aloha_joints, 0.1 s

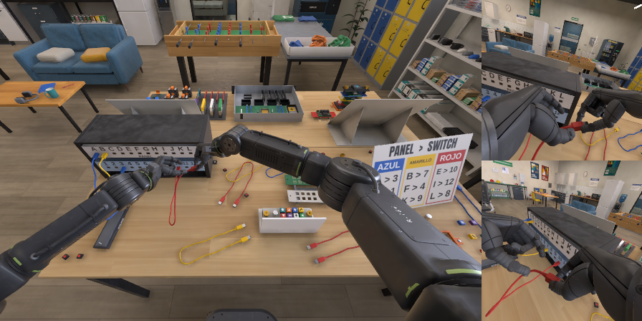R joints 67 7 -81 66 77 -40 31, 561 151 237, -28 44 -85, 84 54 0, 3, tips 18 28 104, 13 49 106, 6 38 53, -8 36 47, -18 35 42. L joints 15 56 -34 118 20 -38 106, 534 196 261, 38 -71 -59, -88 -48 1, 18, tips 13 -18 104, 12 -60 105, 6 -36 62, -8 -34 55, -18 -33 50. Torso joints 924. Base. Head 0 48. Camera 134 2 742, 67 0 -75, 0 -100 0
[0.263, 0.977, -0.593, 2.057, 0.349, -0.670, 1.846, 0.22, 0.013, -0.018, 0.104, 0.012, -0.060, 0.105, 0.006, -0.036, 0.062, -0.008, -0.034, 0.055, -0.018, -0.033, 0.050, 1.168, 0.124, -1.420, 1.153, 1.347, -0.691, 0.542, 0.03, 0.018, 0.028, 0.104, 0.013, 0.049, 0.106, 0.006, 0.038, 0.053, -0.008, 0.036, 0.047, -0.018, 0.035, 0.042, 0.924, 0.000, 0.000, 0.000, -0.001, 0.839]

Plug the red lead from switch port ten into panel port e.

[0.263, 0.976, -0.594, 2.057, 0.349, -0.670, 1.846, 0.22, 0.013, -0.019, 0.104, 0.012, -0.060, 0.105, 0.006, -0.036, 0.061, -0.008, -0.034, 0.056, -0.018, -0.033, 0.050, 1.168, 0.124, -1.420, 1.153, 1.347, -0.691, 0.542, 0.00, 0.017, 0.044, 0.098, 0.016, 0.032, 0.100, 0.006, 0.038, 0.053, -0.008, 0.036, 0.047, -0.018, 0.034, 0.043, 0.924, 0.000, 0.000, 0.000, -0.001, 0.839]
